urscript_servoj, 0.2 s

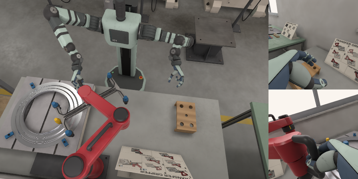R joints 144 40 26 123 2 34 28, 577 -128 302, 49 77 -41, 85 -53 0, 0, tips 13 34 103, 18 44 106, 3 43 104, -10 47 103. L joints 147 103 74 134 84 28 19, 438 437 319, 75 -33 -57, -40 -92 0, 48, tips 13 -9 105, 20 -70 105, 5 -69 105, -8 -34 55. Torso joints 706. Base. Camera 977 260 1201, -45 -6 -89, -19 98 3
servoj([2.5057, 0.6922, 0.4480, 2.1483, 0.0372, 0.5998, 0.4841]) # right
rq_move(255) # right
set_thumb([0.013, 0.034, 0.103]) # right
set_index([0.018, 0.044, 0.106]) # right
set_middle([0.003, 0.043, 0.104]) # right
set_ring([-0.010, 0.047, 0.103]) # right
servoj([2.5701, 1.8030, 1.2970, 2.3454, 1.4619, 0.4830, 0.3241]) # left
rq_move(104) # left
set_thumb([0.013, -0.009, 0.105]) # left
set_index([0.020, -0.070, 0.105]) # left
set_middle([0.005, -0.069, 0.105]) # left
set_ring([-0.008, -0.034, 0.055]) # left
set_torso([0.706])
set_base([0.000, 0.000, 0.0000])

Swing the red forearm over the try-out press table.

servoj([2.5424, 0.8109, 0.3595, 2.0935, -0.0199, 0.5041, 0.3669]) # right
set_thumb([0.014, 0.039, 0.102]) # right
set_index([0.017, 0.035, 0.102]) # right
set_ring([-0.010, 0.043, 0.101]) # right
servoj([2.5707, 1.8029, 1.2985, 2.3481, 1.4648, 0.4831, 0.3274]) # left
rq_move(103) # left
set_middle([0.005, -0.070, 0.105]) # left
set_base([0.000, 0.000, -0.0006])
